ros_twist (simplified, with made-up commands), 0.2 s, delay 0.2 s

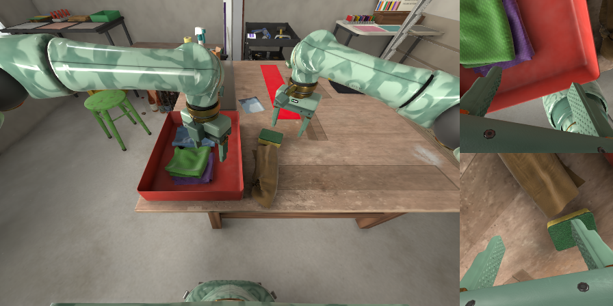R 574 -184 160, -1 -1 -100, 55 83 -1, 78. L 470 56 166, 0 0 -100, -55 -83 0, 77. Base. Head 0 50. Camera 183 0 495, 64 0 -77, 0 -100 0

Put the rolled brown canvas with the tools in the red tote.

right_twist: {linear: {x: -0.001, y: 0.032, z: -0.015}, angular: {x: 0.04, y: 0.03, z: 0.37}}
right_gripper: {position: 0.087}
left_twist: {linear: {x: -0.025, y: -0.121, z: -0.010}, angular: {x: -0.02, y: 0.00, z: 0.37}}
left_gripper: {position: 0.087}
cmd_vel: {linear: {x: 0.000, y: 0.000}, angular: {z: 0.00}}
head: {pan: 0.00, tilt: 0.00}
